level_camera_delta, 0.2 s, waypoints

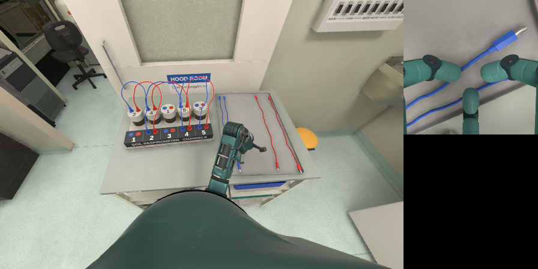R 181 672 354, 1 100 -5, -86 -2 -51, 25, tips 0 -21 137, 18 10 136, -18 10 137. Base. Head -8 54. Camera 1570, 0 81 58, 100 0 0

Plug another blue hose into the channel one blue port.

R502498491483499500501t500499500i500500500m500500500 B500500500
